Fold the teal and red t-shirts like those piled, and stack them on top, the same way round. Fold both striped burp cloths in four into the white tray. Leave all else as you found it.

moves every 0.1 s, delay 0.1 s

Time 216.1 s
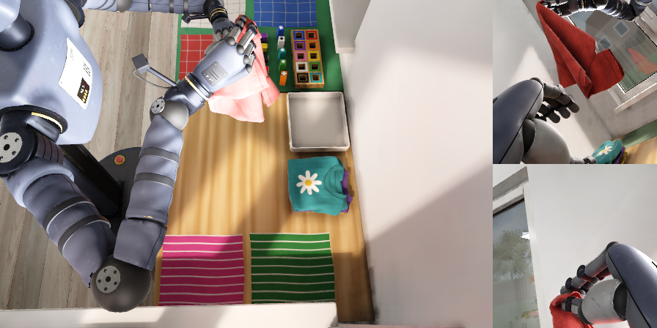C568 R504646382543514589563424481000t515538626i524550626m505551626r490543556l478542551e455665266 L491753444526547416486588545060t515490624i521416626m504416625r487415622l472414609e402738490

hold
hold
hold
hold
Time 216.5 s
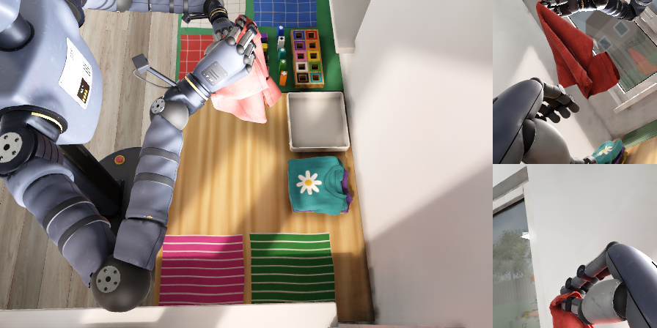C568 R504646382543514589563424481000t514538626i524550626m505551626r490543556l478542551e455665266 L491753444526547416486588545060t515490624i521416626m504416625r487415622l472414609e402738490

hold
hold
hold
hold
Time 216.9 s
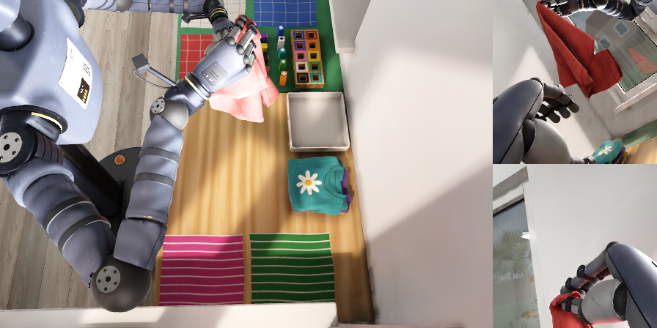C568 R504646382543514589563424481000t514538626i524550626m505551626r490543556l478542551e455665266 L491753444526547416486588545060t515490624i521416626m504416625r487415622l472414609e402738490

hold
hold
hold
hold
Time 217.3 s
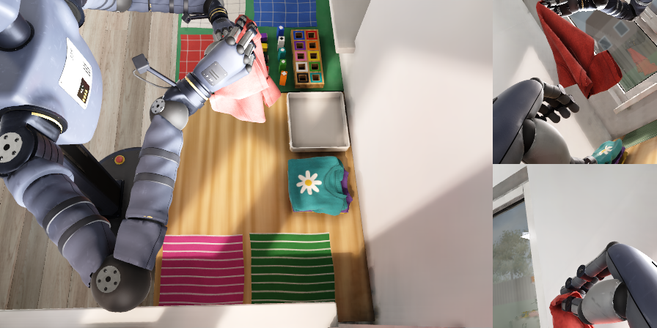C568 R504646382543514589563424481000t514538626i524550626m505551626r490543556l478542551e455665266 L491753444526547416486588545060t515490624i521416626m504416625r487415622l472414609e402738490

hold
hold
hold
hold
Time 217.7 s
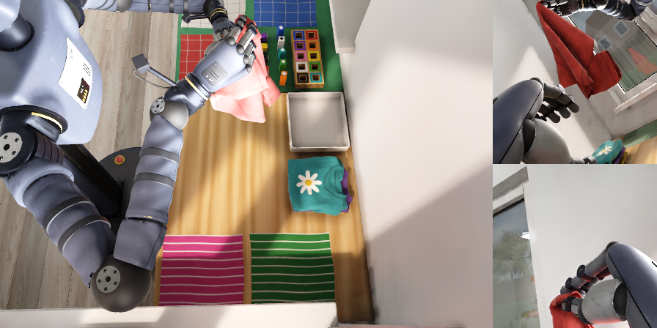C568 R504646382543514589563424481000t514538626i524550626m505551626r490543556l478542551e455665266 L491753444526547416486588545060t515490624i521416626m504416625r487415622l472414609e402738490

hold
hold
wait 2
L500500499499500501500
L500500498499501503500
